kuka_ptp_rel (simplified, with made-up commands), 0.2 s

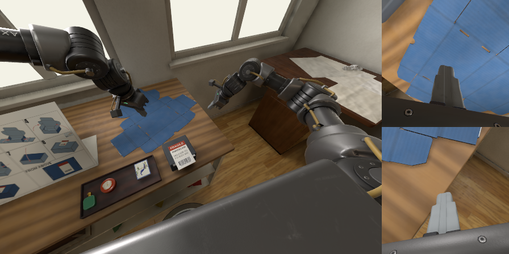R joints 68 49 -63 93 -72 -11 68, 610 -303 860, 34 33 -88, 82 -55 11, 0. L joints 119 11 -120 99 -49 16 -39, 557 50 970, 15 -20 -97, 64 77 -6, 0. Torso joints 677. Base. Head -18 52. Camera 122 -24 1367, 59 -19 -78, -31 -95 0

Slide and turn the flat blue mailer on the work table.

R: PTP_REL {A1 3.27, A2 -7.01, A3 -3.07, A4 -5.21, A5 -0.35, A6 -3.42, A7 -6.87}
L: PTP_REL {A1 -2.39, A2 1.72, A3 1.40, A4 -0.95, A5 -2.23, A6 -2.03, A7 13.65}
L: GRIP(0.1)
